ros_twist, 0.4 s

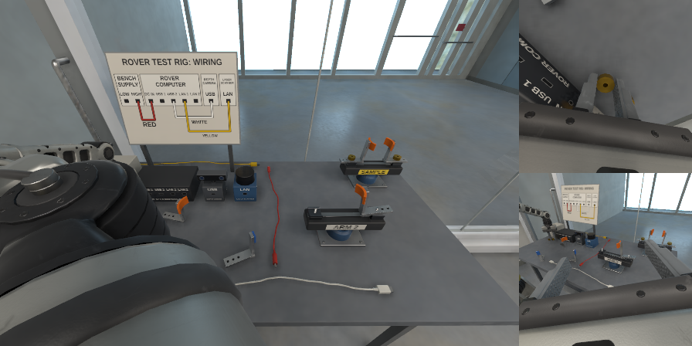R 400 -184 1150, 16 99 -7, 97 -14 20, 110. L 31 687 831, 0 0 -100, -100 -5 0, 25. Base. Head 52 38. Camera 93 68 1323, 49 62 -62, 79 -62 0

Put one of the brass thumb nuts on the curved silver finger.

right_twist: {linear: {x: 0.000, y: 0.000, z: 0.000}, angular: {x: 0.00, y: 0.00, z: 0.00}}
right_gripper: {position: 0.110}
left_twist: {linear: {x: 0.110, y: -0.102, z: 0.146}, angular: {x: 0.01, y: 0.00, z: 0.08}}
left_gripper: {position: 0.000}
cmd_vel: {linear: {x: 0.000, y: 0.000}, angular: {z: 0.000}}
head: {pan: 0.00, tilt: 0.00}
